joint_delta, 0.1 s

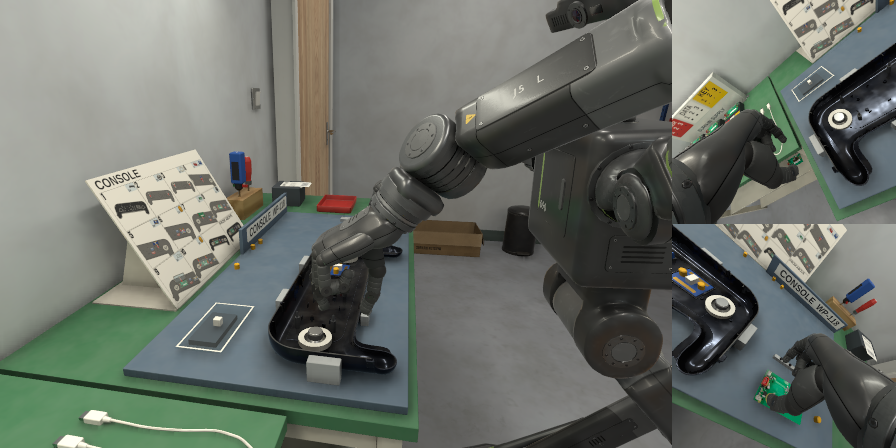R joints 104 86 -105 132 -121 61 -127, 396 -330 89, 0 0 -100, 100 2 0, 37, tips 15 11 125, 15 83 126, 6 44 74, -10 40 66, -22 39 60. L joints -9 130 5 128 79 -35 64, 419 309 167, 0 0 -100, -100 1 0, 25, tips 15 -19 125, 15 -74 126, 7 -44 74, -10 -40 66, -21 -39 60. Torso joints 273. Base. Camera 354 758 428, 16 -93 -32, -98 -17 1

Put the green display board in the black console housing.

R483544496485500465456500t500500500i500501500m500500499r500500500l500500500 L499500500500500500500501t500500500i500499500m500500500r500500499l500500500 B500500500
